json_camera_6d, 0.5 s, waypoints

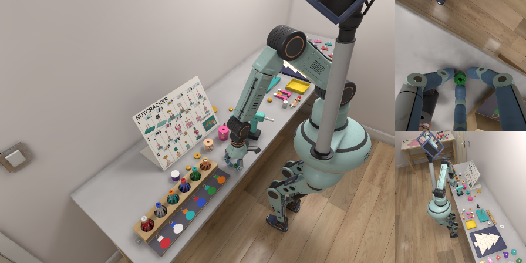R 184 156 1189, 6 71 70, -66 56 -50, 25, tips 0 -19 147, 18 10 147, -18 11 147. Base. Camera 970, -6 -71 -70
{"arm": {"position": [0.184, 0.156, 1.189], "rotation": [0.748, 0.430, -0.506, -0.661, 0.556, -0.504], "gripper": 0.025, "thumb": [0.000, -0.019, 0.147], "index": [0.018, 0.010, 0.147], "middle": [-0.018, 0.011, 0.147]}, "base": [0.000, 0.000, 0.000]}

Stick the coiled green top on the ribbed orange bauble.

{"arm": {"position": [0.183, 0.156, 1.190], "rotation": [0.748, 0.430, -0.506, -0.661, 0.556, -0.504], "gripper": 0.002, "thumb": [0.000, -0.012, 0.146], "index": [0.011, 0.007, 0.145], "middle": [-0.012, 0.007, 0.145]}, "base": [0.000, 0.000, 0.000]}
